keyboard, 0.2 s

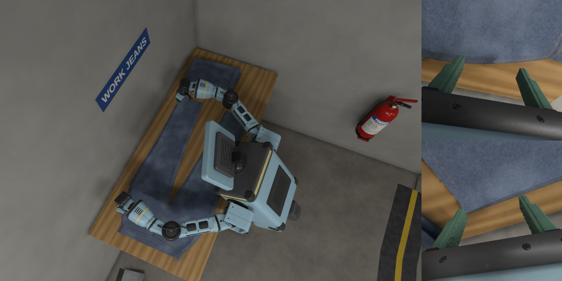R -202 1684 1131, -19 97 13, -54 1 -84, 80. L -506 1694 374, -21 98 6, -34 -1 -94, 80. Base. Camera 2562, 0 90 43, 100 0 0

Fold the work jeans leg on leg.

R> a10 f18 w5 i1 q1 j2 L> a5 f18 w4 q4 j1
